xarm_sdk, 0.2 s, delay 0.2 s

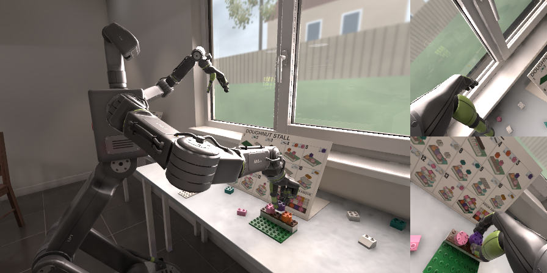R 502 -351 834, 0 0 -100, 96 28 0, 24, tips 15 28 124, 24 66 125, 6 68 124, -10 43 56, -22 42 51. L 541 235 1217, 0 0 -100, -100 0 0, 96, tips 15 12 123, 21 -106 124, 4 -106 125, -13 -107 122, -28 -104 102. Base. Camera 31 -883 1234, 35 91 -22, 93 -36 -3
right.set_servo_cartesian([502.0, -351.4, 833.8, -179.9, -0.2, 106.2])
right.set_gripper_position(212)
right.move_thumb(15.1, 27.7, 123.9)
right.move_index(24.0, 65.6, 125.4)
right.move_middle(6.5, 67.7, 124.4)
right.move_ring(-9.9, 42.9, 55.9)
right.move_little(-21.7, 41.7, 50.9)
left.set_servo_cartesian([541.3, 234.6, 1216.6, 179.9, 0.0, -89.9])
left.set_gripper_position(850)
left.move_thumb(15.0, 12.0, 123.1)
left.move_index(21.1, -105.6, 124.2)
left.move_middle(4.0, -106.2, 125.3)
left.move_ring(-12.5, -106.9, 121.5)
left.move_little(-28.1, -104.4, 102.2)
base.move(0.0, 0.0, 0.0)

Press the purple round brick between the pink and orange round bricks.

right.set_servo_cartesian([494.1, -353.9, 820.2, -180.0, -0.2, 106.3])
right.set_gripper_position(76)
right.move_thumb(17.6, 48.7, 117.0)
right.move_index(22.0, 53.9, 121.2)
right.move_middle(6.1, 58.2, 120.7)
right.move_ring(-10.0, 43.2, 55.7)
right.move_little(-21.3, 41.7, 50.9)
left.set_servo_cartesian([541.6, 234.4, 1216.5, 179.8, 0.0, -89.9])
